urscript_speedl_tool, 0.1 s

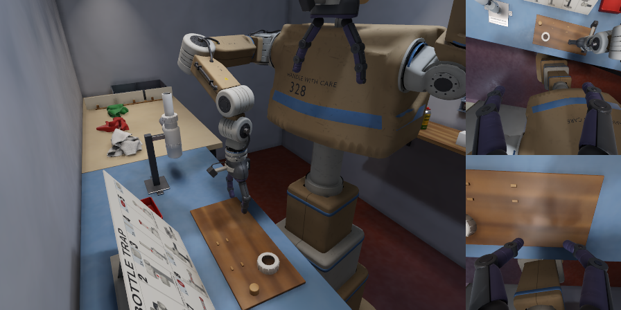R -2 517 702, 0 100 0, -42 0 91, 66, tips 0 -42 146, 0 41 146. L 183 121 589, 0 100 0, -63 0 78, 126, tips 0 75 146, 0 -74 147. Base. Camera 592, -1 46 89, 100 3 0

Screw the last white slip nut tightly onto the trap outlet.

speedl(in_tool([-0.003, 0.016, -0.001, 0.00, 0.00, 0.00]), a=5) # right
rq_move(120) # right
set_thumb([0.000, 0.000, 0.000]) # right
set_index([0.000, 0.000, 0.000]) # right
speedl(in_tool([-0.009, 0.021, -0.004, 0.00, 0.00, 0.00]), a=5) # left
rq_move(0) # left
set_thumb([0.000, 0.000, 0.000]) # left
set_index([0.000, 0.000, 0.000]) # left
set_base([0.086, 0.292, 0.01])
